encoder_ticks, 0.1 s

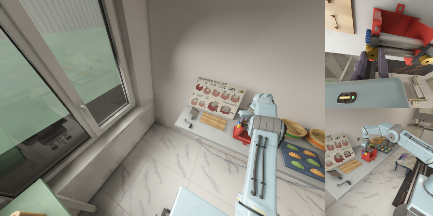R joints -2 67 -19 41 -7 88 120, 765 -50 145, 0 0 -100, 39 -92 0, 27. Torso joints 575. Base. Camera 13 225 749, 64 37 -67, 50 -87 0
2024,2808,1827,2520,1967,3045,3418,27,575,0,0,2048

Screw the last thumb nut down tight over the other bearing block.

2005,2800,1772,2552,2024,3037,3657,23,575,0,0,2048
